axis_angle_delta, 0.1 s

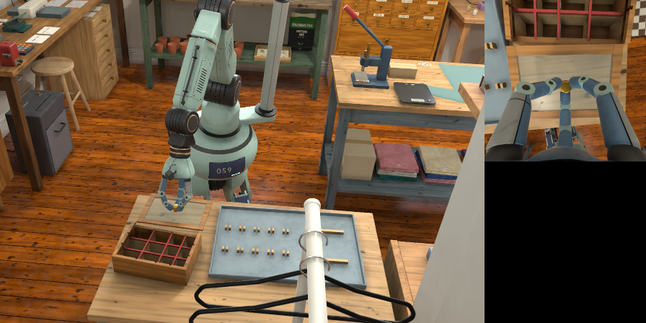R 397 -273 78, 32 -19 -93, -83 -52 -18, 13, tips 0 -14 145, 13 8 146, -12 7 145. Base. Camera 1487 -476 988, -77 29 -56, 33 94 3

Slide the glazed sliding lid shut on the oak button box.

position: 0.4 -0.3 -0.6; rotation: -0.41 -0.61 0.68 0.1; gripper: 0.0; thumb: 0.0 1.6 -0.9; index: -2.4 -1.2 -1.5; middle: 2.2 -1.1 -1.4
base: 0.0 0.0 0.0
